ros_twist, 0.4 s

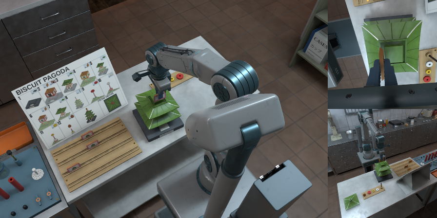R 419 46 220, 0 0 -100, 100 -9 0, 7. Base. Camera -240 425 1195, 49 -30 -82, -53 -85 -1

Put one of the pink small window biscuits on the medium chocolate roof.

twist: {linear: {x: 0.000, y: 0.000, z: -0.030}, angular: {x: 0.00, y: 0.00, z: 0.00}}
gripper: {position: 0.007}
cmd_vel: {linear: {x: 0.000, y: 0.000}, angular: {z: 0.000}}
